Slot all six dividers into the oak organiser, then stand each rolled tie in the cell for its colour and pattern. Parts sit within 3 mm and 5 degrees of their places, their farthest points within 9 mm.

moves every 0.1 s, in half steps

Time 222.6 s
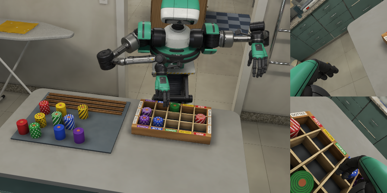C533 R525733596500600500510500401070t515504624i524589625m506589625r490540564l479539557e444700652 L641689609500600500500500600096t515512623i521394624m504394625r487393622l472396602e679683697

R391500484r500500502l500500502
R392500489
R390500494
R389500498
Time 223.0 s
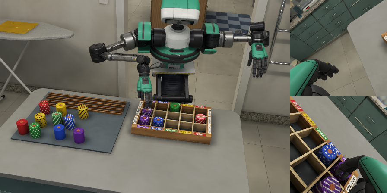C533 R502733594500600500510500401070t515504624i524589625m506589625r490540566l478539559e431697668 L641689609500600500500500600096t515512623i521394624m504394625r487393622l472396602e679683697

R391500499
R391500499
R390500501
R391498503
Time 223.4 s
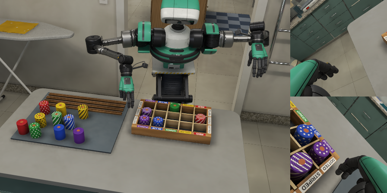C533 R479733594500600500510500401070t515504624i524589625m506589625r490540566l478539559e424692685 L641689609500600500500500600096t515512623i521394624m504394625r487393622l472396602e679683697

R391498503
R391500503
R389500503
R390500501
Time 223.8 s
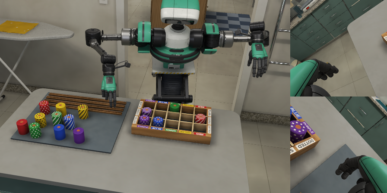C533 R456733594500600500510500401070t515504624i524589625m506589625r490540566l478539559e422686697 L641689609500600500500500600096t515512623i521394624m504394625r487393622l472396602e679683697

R391500499
R391500497
R392500495
R398500495500500500500
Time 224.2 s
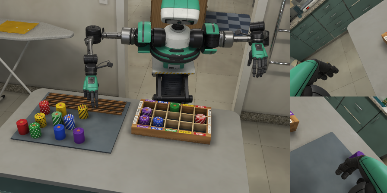C533 R432733594500600500510500400070t515504624i524589625m506589625r490540566l478539559e422684701 L641689609500600500500500600096t515512623i521394624m504394625r487393622l472396602e679683697

R411504495
R437518498
R465530499
R485522499
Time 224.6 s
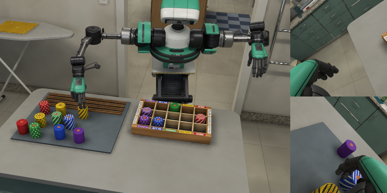C533 R418736593500600500510500401070t515504624i524589625m506589625r490540566l478539559e422685700 L641689609500600500500500600096t515512623i521394624m504394625r487393622l472396602e679683697

hold
R500500500
hold
R500502500t500503500i500497500m500497500
R500514500t500505500i500494500m500495500
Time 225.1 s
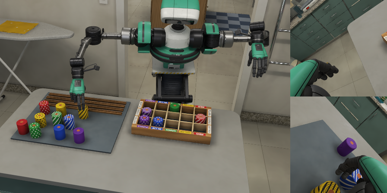C533 R418738593500600500510500401070t515504624i524589625m506589625r490540566l478539559e422685700 L641689609500600500500500600096t515512623i521394624m504394625r487393622l472396602e679683697

R502526501t500505500
R501528503t500505500i500495500m500495500
R499524502t500505500i500495500m500495500
R499514502t500505500i500495500m500495500
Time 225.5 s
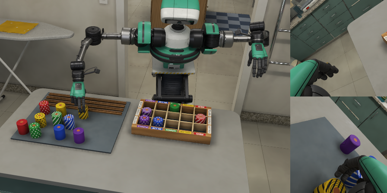C533 R418743593500600500510500401057t515510624i524582625m506583625r490540566l478539559e422685700 L641689609500600500500500600096t515512623i521394624m504394625r487393622l472396602e679683697

Rt500504500i500495500m500495500
Rt500504500i500495500m500495500
Rt500504500i500495500m500495500
Rt500499500i500499500m500495500
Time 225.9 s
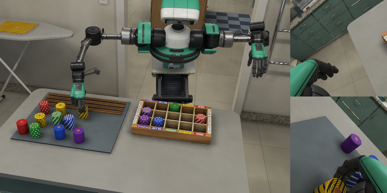C533 R418744593500600500510500401048t515514624i524577625m506577626r490540566l478539559e422685700 L641689609500600500500500600096t515512623i521394624m504394625r487393622l472396602e679683697

Rt500502500m500499500
Rt500507500i499497500m500498499r500500499l501501499
Rt500514498i499495499m500496498r500500497l501500497
Rt501514498i499494499m500494498
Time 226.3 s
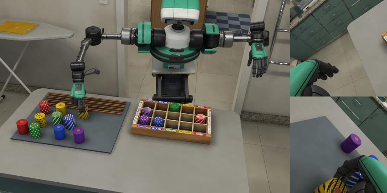C533 R418744593500600500510500401046t515515624i524576625m506576625r490540564l479539558e422685700 L641689609500600500500500600096t515512623i521394624m504394625r487393622l472396602e679683697

Rt501514498i500492499m500493498r500500497l501500497
R500496500m500492498r500500497l501501497
R500490500
R500472500r500500497l500500498
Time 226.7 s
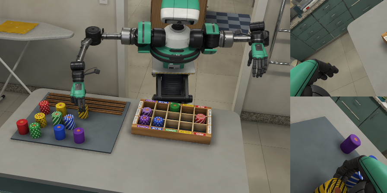C533 R418743593500600500510500401045t515515624i524576625m506576625r490540561l479540555e422685700 L641689609500600500500500600096t515512623i521394624m504394625r487393622l472396602e679683697

R502452501i499493499r500501497l500500498
R504424499
R513408498
R544418494m500493499r500501498l500501499
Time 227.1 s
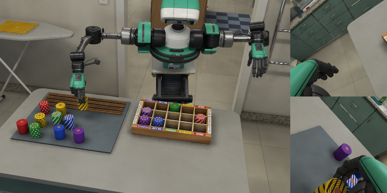C533 R420726593500600500510500400045t515515624i524576625m506576625r490541558l479540553e422684700 L641689609500600500500500600096t515512623i521394624m504394625r487393622l472396602e679683697

R578446493
R601472490
R609490489r500501499l500501499
R611498489
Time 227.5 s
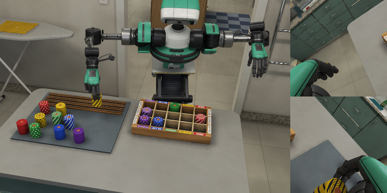C533 R438721591499600500510500400045t515515624i524576625m506576626r490542557l478541552e422685697 L641689609500600500500500600096t515512623i521394624m504394625r487393622l472396602e679683697

R611500489
R609500489r499501499
R609498489
R611498489
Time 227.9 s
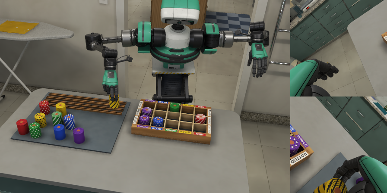C533 R464721588500600500510500400045t515515624i524576625m506576626r490543556l478542551e423690688 L641689609500600500500500600096t515512623i521394624m504394625r487393622l472396602e679683697

R611500489e517522436
R609500489
R609498489
R611498489
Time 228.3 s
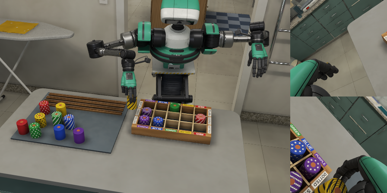C533 R488721586500600500510500400045t515515624i524576625m506576626r490543556l478542551e429695673 L641689609500600500500500600096t515512623i521394624m504394625r487393622l472396602e679683697

R611498489
R611500491
R611500491
R611500489e565506427
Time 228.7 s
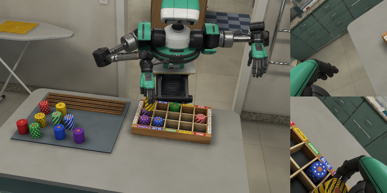C533 R512722584500600500510500401045t515515624i524576625m506576626r490543556l478542551e440700656 L641689609500600500500500600096t515512623i521394624m504394625r487393622l472396602e679683697

R609498489
R609498489498500499500
R611500491
R611500491
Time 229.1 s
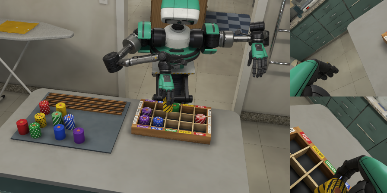C533 R535721581500600500510500400045t515515624i524576625m506576626r490543556l478542551e457700642 L641689609500600500500500600096t515512623i521394624m504394625r487393622l472396602e679683697

R609500490e588492452
R605510489e585492461
R594520490
R563536496
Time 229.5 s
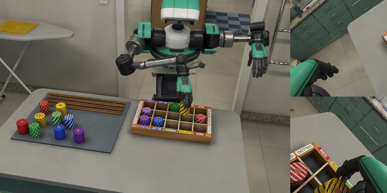C533 R554724579500600500510500400045t515515624i524576625m506576626r490543556l478542551e475699633 L641689609500600500500500600096t515512623i521394624m504394625r487393622l472396602e679683697

R528542499
R506528500
R500510500
hold
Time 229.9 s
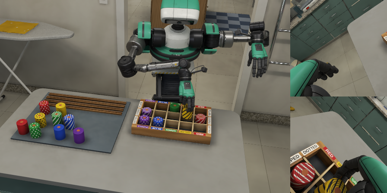C533 R558730579500600500510500400045t515515624i524576625m506576626r490543556l478542551e478702633 L641689609500600500500500600096t515512623i521394624m504394625r487393622l472396602e679683697

hold
R500518500
R500538500502500501500
R498552499
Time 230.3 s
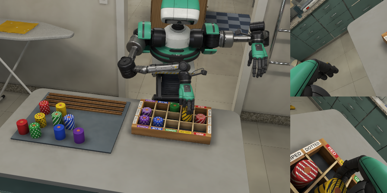C533 R558735579500600501510501400045t515515624i524576625m506576626r490543556l478542551e477704634 L641689609500600500500500600096t515512623i521394624m504394625r487393622l472396602e679683697

R499552502
R499544502
R499528502
R500514500
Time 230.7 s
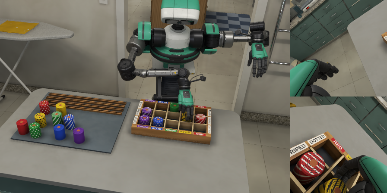C533 R558743579500600501510501400045t515515624i524576625m506576626r490543556l478542551e477708635 L641689609500600500500500600096t515512623i521394624m504394625r487393622l472396602e679683697

hold
hold
Rt501510499i499495499m500495499
R500498500t500503500i500498500m500498500e499492497
Rt500499500i500501500m500501500
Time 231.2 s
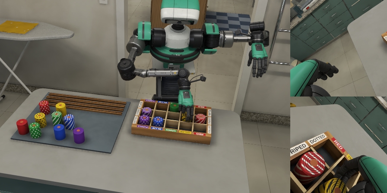C533 R558743579500600501510501400047t515514625i524576625m506576626r490543556l478542551e477708635 L641689609500600500500500600096t515512623i521394624m504394625r487393622l472396602e679683697

Rt500499500i500502500
Rt500499500i500502500m500502500
R498496499t500498500i500503500m500503500
R498476499t500495500i500506500m500507500r500499501l500499501
R492456499t500490500i500511500m500511500r501497503l500499504
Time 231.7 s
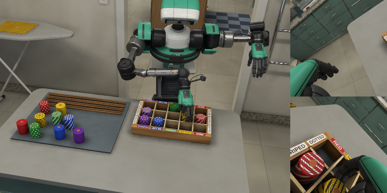C533 R558742579500600501510501400053t515512625i524580625m506580626r490542556l478541551e477707635 L641689609500600500500500600096t515512623i521394624m504394625r487393622l472396602e679683697

R462450500t500492500r500498506l500499503
R427456496t500495500r500499504l501498506
R403474494t500499500r500500503l500500503
R391490493r500500502l500500503e416492537
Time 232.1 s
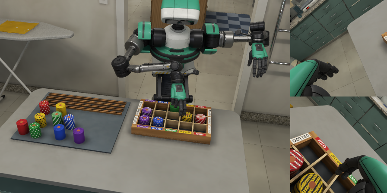C533 R545733578500600500510500400070t515504625i524589625m506589626r490540561l478539557e467704637 L641689609500600500500500600096t515512623i521394624m504394625r487393622l472396602e679683697

R386498493r500500502l500500502e412492546
R388498494r500500502e419492551
R387500496r500500502e426494555
R387500496r500500502l501500501e430492557
